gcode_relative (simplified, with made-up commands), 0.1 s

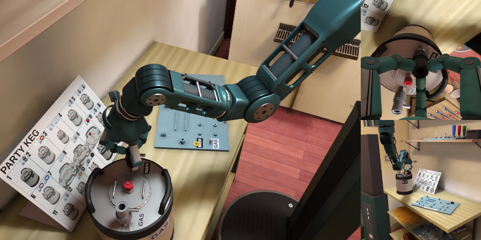R 530 237 1082, -1 0 -100, -100 -9 1, 22, tips 0 -20 135, 16 9 135, -17 10 135. Base. Camera 321 665 1705, 14 -67 -73, -98 -20 0

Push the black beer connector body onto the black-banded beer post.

G91 G1 X0.1 Y0.0 Z-2.3 A0.0 B0.0 C0.0 S6.8
